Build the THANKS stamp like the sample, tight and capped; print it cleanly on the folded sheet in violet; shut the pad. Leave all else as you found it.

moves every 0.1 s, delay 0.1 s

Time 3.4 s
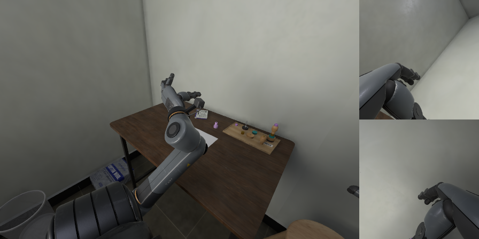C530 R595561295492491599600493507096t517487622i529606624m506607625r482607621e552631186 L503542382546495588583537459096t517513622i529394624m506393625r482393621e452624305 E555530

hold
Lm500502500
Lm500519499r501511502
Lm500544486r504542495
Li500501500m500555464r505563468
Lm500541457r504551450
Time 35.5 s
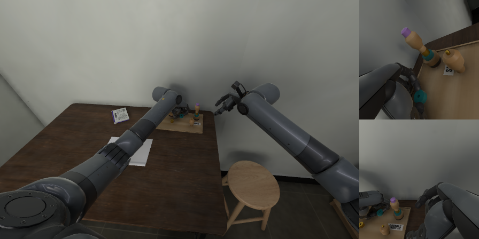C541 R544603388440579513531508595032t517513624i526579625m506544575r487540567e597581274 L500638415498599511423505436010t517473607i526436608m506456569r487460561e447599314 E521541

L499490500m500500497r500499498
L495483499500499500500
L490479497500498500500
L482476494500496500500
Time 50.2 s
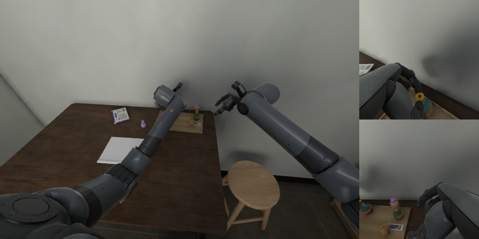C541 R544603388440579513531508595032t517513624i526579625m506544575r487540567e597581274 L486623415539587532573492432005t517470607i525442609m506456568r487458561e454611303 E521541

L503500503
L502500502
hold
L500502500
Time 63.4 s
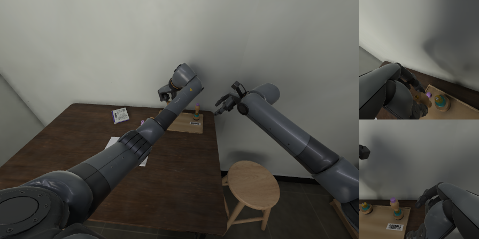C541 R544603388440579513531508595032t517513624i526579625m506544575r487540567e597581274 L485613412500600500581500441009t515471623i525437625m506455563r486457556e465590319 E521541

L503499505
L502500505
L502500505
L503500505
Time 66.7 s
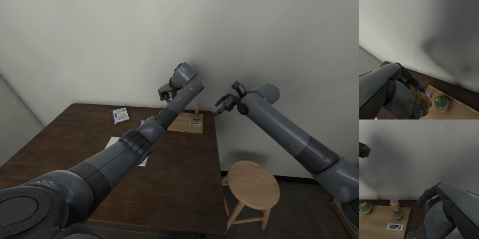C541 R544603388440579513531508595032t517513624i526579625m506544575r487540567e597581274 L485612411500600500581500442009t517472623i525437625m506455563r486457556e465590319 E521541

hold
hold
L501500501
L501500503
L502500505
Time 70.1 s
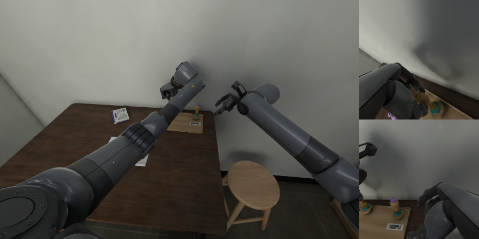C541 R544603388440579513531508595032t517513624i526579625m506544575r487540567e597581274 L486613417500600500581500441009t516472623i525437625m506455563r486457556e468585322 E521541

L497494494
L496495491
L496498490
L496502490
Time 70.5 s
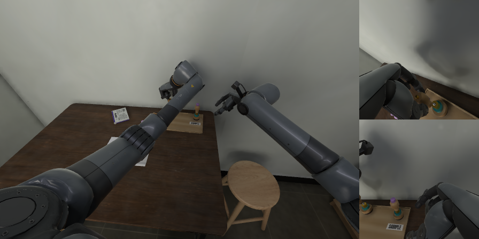C541 R544603388440579513531508595032t517513624i526579625m506544575r487540567e597581274 L486611414500600500581500441009t516472623i525437625m506455563r486457556e467587321 E521541

L496505492
L498505495
hold
L500500500
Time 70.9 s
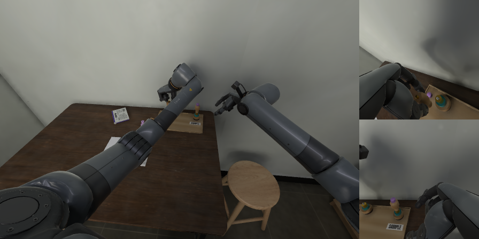C541 R544603388440579513531508595032t517513624i526579625m506544575r487540567e597581274 L484613411500600500581500441009t516472623i525437625m506455563r486457556e465591319 E521541

hold
hold
L501500502
L502500504
L503500505
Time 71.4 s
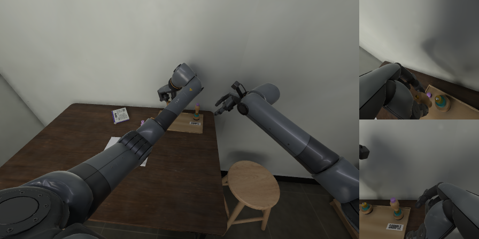C541 R544603388440579513531508595032t517513624i526579625m506544575r487540567e597581274 L484613412500600500581500441009t516472623i525437625m506455563r486457556e465590319 E521541

L503499505
L502499505
L502500505
L503500505
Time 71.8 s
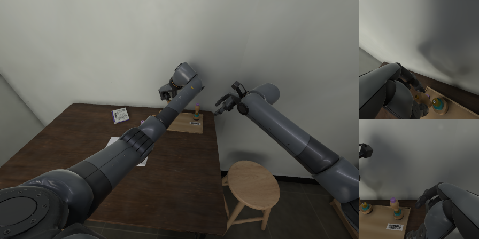C541 R544603388440579513531508595032t517513624i526579625m506544575r487540567e597581274 L485613414500600500581500441009t516472623i525437625m506455563r486457556e466588320 E521541

L503500504
L502500504
L502499505
hold
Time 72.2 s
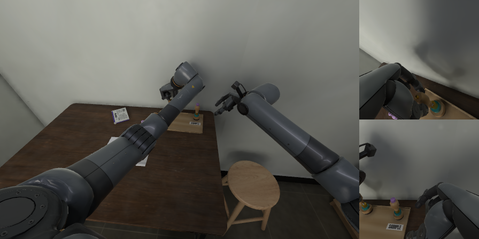C541 R544603388440579513531508595032t517513624i526579625m506544575r487540567e597581274 L486613416500600500581500441009t516472623i525437625m506455563r486457556e468586321 E521541

hold
L500502500
L500505500
L500506500
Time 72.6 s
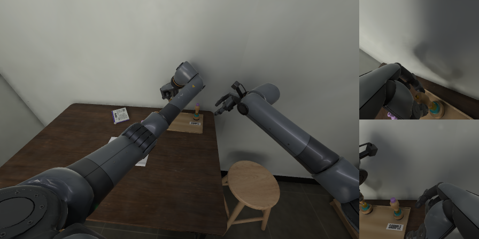C541 R544603388440579513531508595032t517513624i526579625m506544575r487540567e597581274 L487613417500600500581500441009t516472623i525437625m506455563r486457556e469584322 E521541

L500505500
L499506499
L500500500
hold
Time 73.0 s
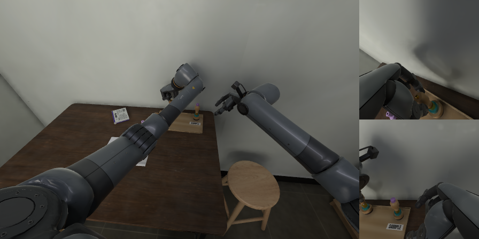C541 R544603388440579513531508595032t517513624i526579625m506544575r487540567e597581274 L487614417500600501581500441009t516472623i525437625m506455563r486457556e469585322 E521541

hold
L499500499
L499500499
hold
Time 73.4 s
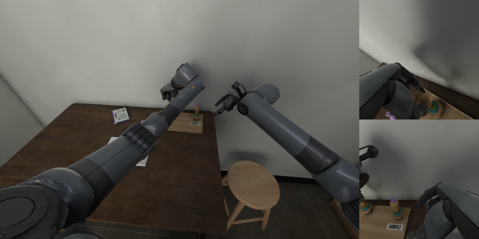C541 R544603388440579513531508595032t517513624i526579625m506544575r487540567e597581274 L487614417500600500581500441009t516472623i525437625m506455563r486457556e469585321 E521541

hold
L499498500
L499495499499499501500
L499495499
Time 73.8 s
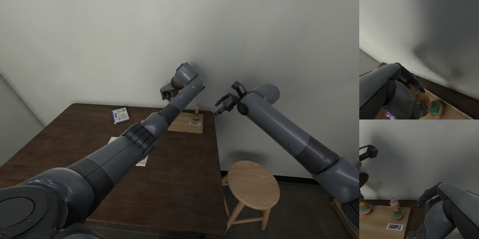C541 R544603388440579513531508595032t517513624i526579625m506544575r487540567e597581274 L486614417500600500581500441009t516472623i525437625m506455563r486457556e469585321 E521541

L501497500500500500500
hold
L500499500
hold
L499497498
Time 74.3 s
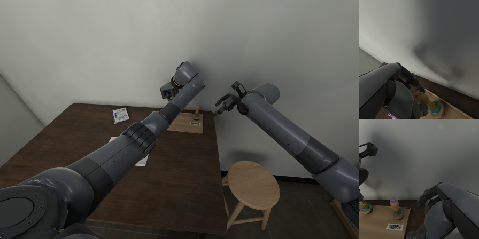C541 R544603388440579513531508595032t517513624i526579625m506544575r487540567e597581274 L487613416500600499581500441009t516472623i525437625m506455563r486457556e469584322 E521541

L498495495
L497495492
L496497490
L496501490
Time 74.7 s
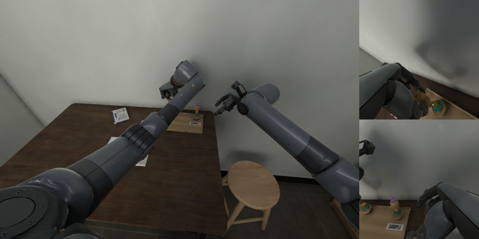C541 R544603388440579513531508595032t517513624i526579625m506544575r487540567e597581274 L486611415500600500581500441009t516472623i525437625m506455563r486457556e468586321 E521541

L496505491
L497505494
hold
hold
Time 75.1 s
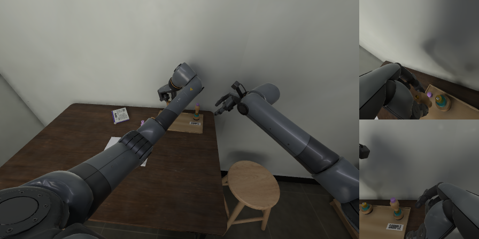C541 R544603388440579513531508595032t517513624i526579625m506544575r487540567e597581274 L484612411500600500581500441009t516472623i525437625m506455563r486457556e465590319 E521541

hold
L501500501
L502500503
L502500505
L502500505
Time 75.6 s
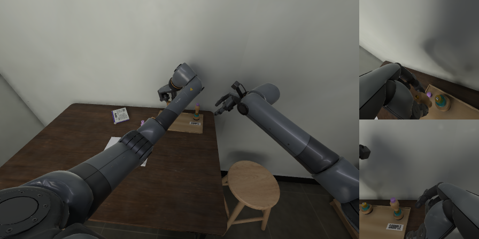C541 R544603388440579513531508595032t517513624i526579625m506544575r487540567e597581274 L485613412500600499581500441009t516472623i525437625m506455563r486457556e466590319 E521541

L502500505
L502500505
L502499505
L502500505501500499500
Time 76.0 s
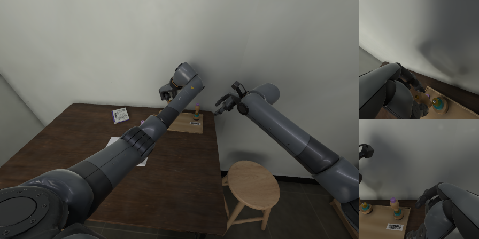C541 R544603388440579513531508595032t517513624i526579625m506544575r487540567e597581274 L486613414500600499581500441009t516472623i525437625m506455563r486457556e467587320 E521541

L502500505
L502499504
L502499503
hold
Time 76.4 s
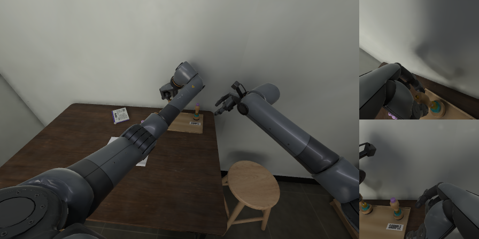C541 R544603388440579513531508595032t517513624i526579625m506544575r487540567e597581274 L486613416500600500581500441009t516472623i525437625m506455563r486457556e469585321 E521541

L500501500
L499503500
L499504500
L500504500
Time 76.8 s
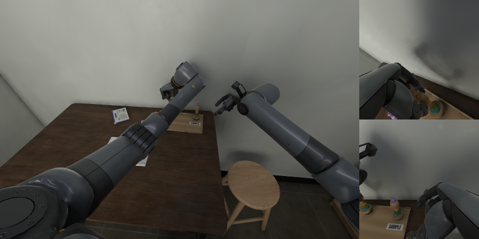C541 R544603388440579513531508595032t517513624i526579625m506544575r487540567e597581274 L486613416500600500581500441009t516472623i525437625m506455563r486457556e469585321 E521541

L500504500
L500505500
L500504499
L500504499
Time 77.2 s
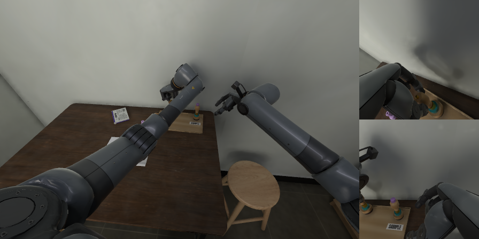C541 R544603388440579513531508595032t517513624i526579625m506544575r487540567e597581274 L486615417500600500581500441009t516472623i525437625m506455563r486457556e469585321 E521541

hold
L500500500
hold
hold
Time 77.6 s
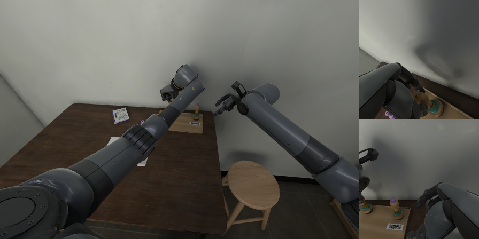C541 R544603388440579513531508595032t517513624i526579625m506544575r487540567e597581274 L487615417500600501581500441009t516472623i525437625m506455563r486457556e469586321 E521541

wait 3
L499502500
L499504500500501500500
L499505500500510500500
L499504500500520500500
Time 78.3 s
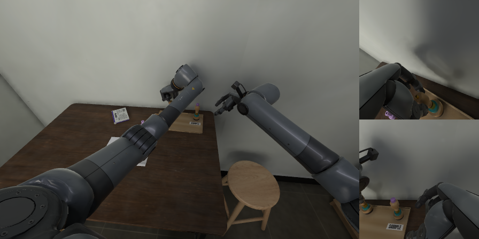C541 R544603388440579513531508595032t517513624i526579625m506544575r487540567e597581274 L486616417500600501581500441009t516472623i525437625m506455563r486457556e469586321 E521541

L498504500499529500500
L498504500499536500500
L498504500500539500500
L499504500500539500500
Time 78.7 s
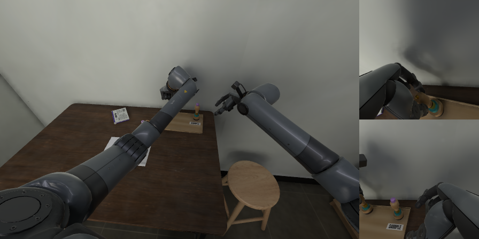C541 R544603388440579513531508595032t517513624i526579625m506544575r487540567e597581274 L486616417500600500552500414009t516472623i525437625m506455563r486457556e460594318 E521541

L499504500500540500500
L498504500500539500500
L498504500500533500500
L499504500500526500500
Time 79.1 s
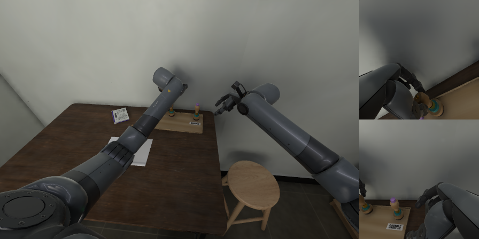C541 R544603388440579513531508595032t517513624i526579625m506544575r487540567e597581274 L486616417500600500497500400009t517472623i525437625m506455563r486457556e449598316 E521541

L499503500500515500500
hold
L499503500499501500500
L500504500
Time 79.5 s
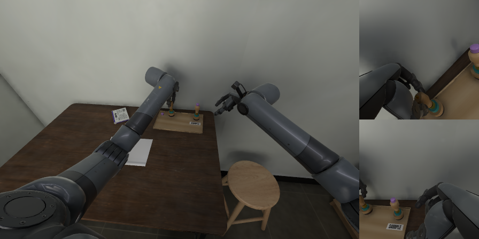C541 R544603388440579513531508595032t517513624i526579625m506544575r487540567e597581274 L486616417500600500473500404009t517472623i525437625m506455563r486457556e446598316 E521541

hold
L499503500500498500500
L499500500500487500500
L500498500499474500500
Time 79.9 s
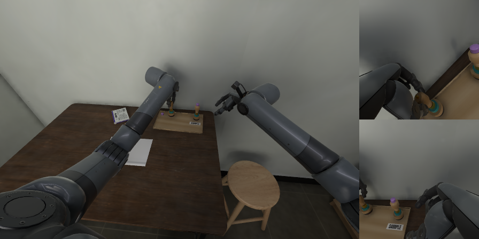C541 R544603388440579513531508595032t517513624i526579625m506544575r487540567e597581274 L486616417501600500474500404009t516472623i525437625m506455563r486457556e446598316 E521541

L501498500499462500500e518497503
L502498500500453500500
L501499500500449501500
L502499500500449501500
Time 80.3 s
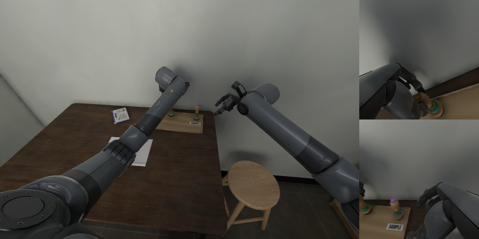C541 R544603388440579513531508595032t517513624i526579625m506544575r487540567e597581274 L486615416501600499525499403009t516472623i525437625m506455563r486457556e453597316 E521541

L502499500500457501500
L501499499500469501500
L500502499501493501500
L500505500501519500500
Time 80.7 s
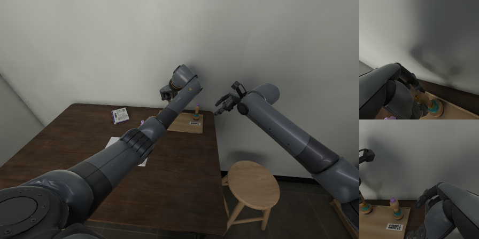C541 R544604388440579513531508595032t517513624i526579625m506544575r487540567e597581273 L486615416500600500577499436009t516472623i525437625m506455563r486457556e467588320 E521541

L498505500500538500500
L497505500499548500500e461525490
L497505500500551500500e459518492
L498505500500550500500e466510493
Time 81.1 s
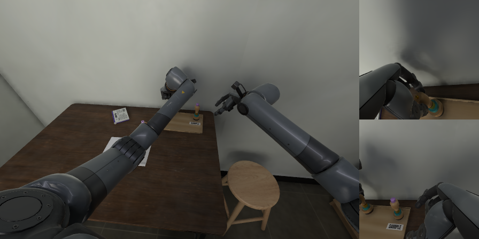C541 R544603388440579513531508595032t517513624i526579625m506544575r487540567e597581274 L486616417501600500540500409009t516472623i525437625m506455563r486457556e457596317 E521541

L499505500500544500500
L499503499500533500500
L503497492500509500500
L507491483500486500500
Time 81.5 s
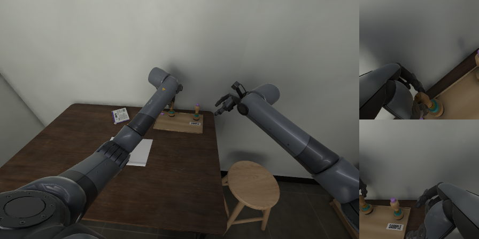C541 R544604388440579513531508595032t517513624i526579625m506544575r487540567e597581274 L486616417500600500480500402009t516472623i525437625m506455563r486457556e446598316 E521541

L514488474500469500500
L516491468500460500500
L518498466499456500500
L517503467499457500500
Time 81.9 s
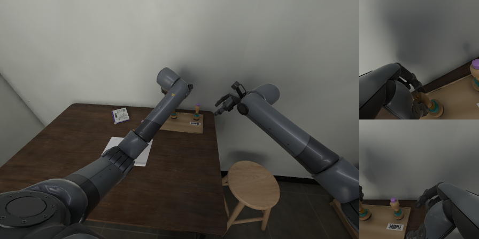C541 R544604388440579513531508595032t517513624i526579625m506544575r487540567e597581274 L491613407501600500517500402009t516472623i525437625m506455563r486457556e452602312 E521541

L515505472500463501500
L512507478500474501500
L507508488500497501500
L501508496499522500500e480511494
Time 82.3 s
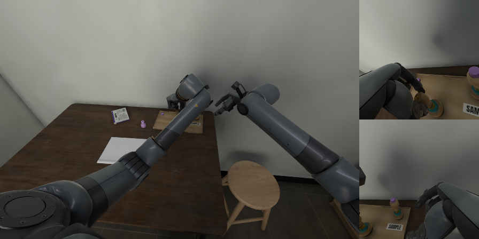C541 R544604388440579513531508595032t517513624i526579625m506544575r487540567e597581274 L497615395501600501565500424009t516472623i525437625m506455563r486457556e464604309 E521541

L498505499499540500500
L498505500499551500500
L499505500499556500500
L499505500500557500500
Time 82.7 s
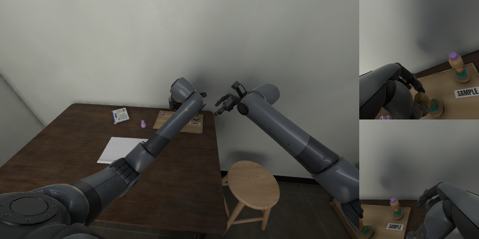C541 R544603388440579513531508595032t517513624i526579625m506544575r487540567e597581274 L498616394500600500521500402009t516472623i525437625m506455563r486457556e453608306 E521541

L498504500500557500500
L498504501500557500500
L498505501499556500500
L499504501499556500500
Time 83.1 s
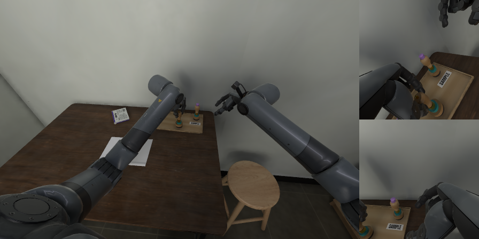C541 R544603388440579513531508595032t517513624i526579625m506544575r487540567e597581274 L498616394500600500442500419009t516472623i525437625m506455563r486457556e440606307 E521541

L499505501499557500500
L499505502500557500500
L499505502500556499500
L499505501499555499500
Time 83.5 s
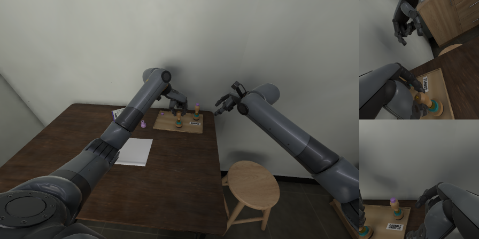C541 R544603388440579513531508595032t517513624i526579625m506544575r487540567e597581274 L498616395499600500401499487009t516472623i525437625m506455563r486457556e440593318 E521541

L499505501499548500500
L500504502500535500500
L499501501500507500500
L498498501500480501500
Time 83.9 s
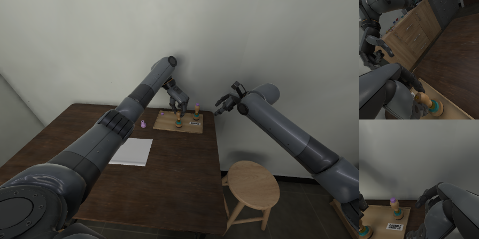C541 R544603388440579513531508595032t517513624i526579625m506544575r487540567e597581274 L498616395500600499415500552009t516472623i525437625m506455563r486457556e453575328 E521541

L497498500500460501500
L498498499500449500500
L500498498500445499500e471545470
L500498498501444499500
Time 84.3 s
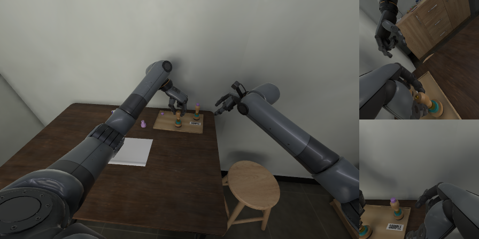C541 R544603388440579513531508595032t517513624i526579625m506544575r487540567e597581273 L498616394499600499400499506009t516472623i525437625m506455563r486457556e442588321 E521541

L501499499501444500500
L501499499500444500500
L501500499500445499500e511522483
L501500499500445500500
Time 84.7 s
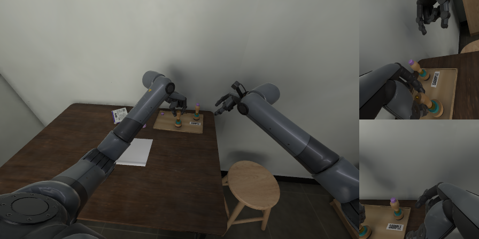C541 R544603388440579513531508595032t517513624i526579625m506544575r487540567e597581274 L497615394500600499428499430009t516472623i525437625m506455563r486457556e436603310 E521541

L502500499500444500500
L502499499500444501500
L502500499500444501500
L502500500500446501500
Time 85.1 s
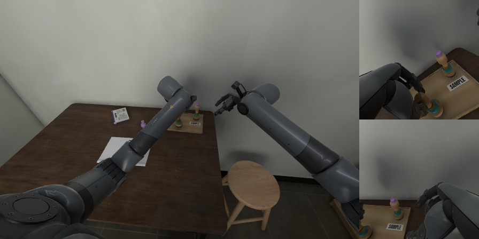C541 R544603388440579513531508595032t517513624i526579625m506544575r487540567e597581274 L497615394501600499502499400009t516472623i525437625m506455563r486457556e447608306 E521541

L502500500499453501500
L502500499499464501500
L501500499499480501500
L500500500500493501500
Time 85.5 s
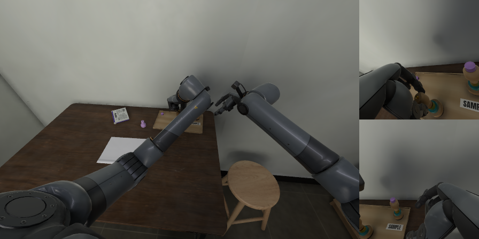C541 R544603388440579513531508595032t517513624i526579625m506544575r487540567e597581274 L498615394501600500565499424009t516472623i525437625m506455563r486457556e462604309 E521541

L499500500500499501500
Lt509469488
hold
hold
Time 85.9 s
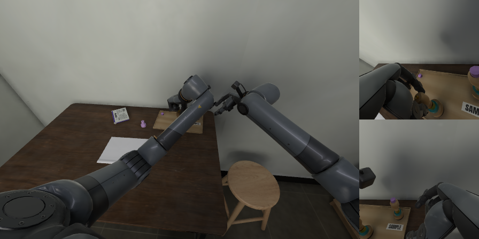C541 R544603388440579513531508595032t517513624i526579625m506544575r487540567e597581274 L498615394500600500570500428009t516472623i525437625m506455563r486457556e464603310 E521541

hold
L500503500500514500500
L500506500500529500500t506469488e473512493
L499505499500542500500e462513491
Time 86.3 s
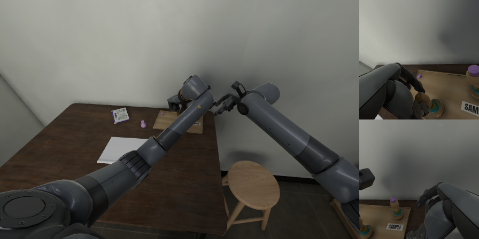C541 R544603388440579513531508595032t517513624i526579625m506544575r487540567e597581274 L498616394500600500564500423010t518472623i525437625m506455563r486457556e462604309 E521541

L498505499499551500500e459511491
L498505500499555500500e459507492
L498505500499556500500
L498505500499556500500
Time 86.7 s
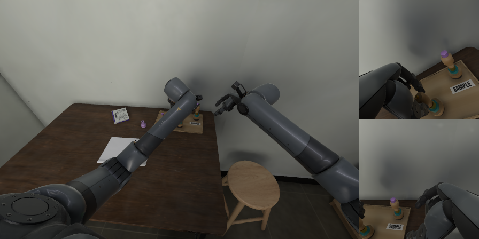C541 R544603388440579513531508595032t517513624i526579625m506544575r487540567e597581274 L498616394500600500500500400010t518472623i525437625m506455563r486457556e447608307 E521541

L498505500499556500500
L499505500499556499500
L499505501499556499500
L499505501500556500500
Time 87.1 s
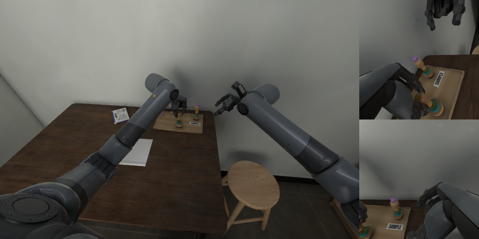C541 R544603388440579513531508595032t517513624i526579625m506544575r487540567e597581274 L498616394500600499427499432010t518472623i525437625m506455563r486457556e436602310 E521541

L499505501500557500500
L499505501499557500500t505469488
L499505501499554500500
L499505501499547500500
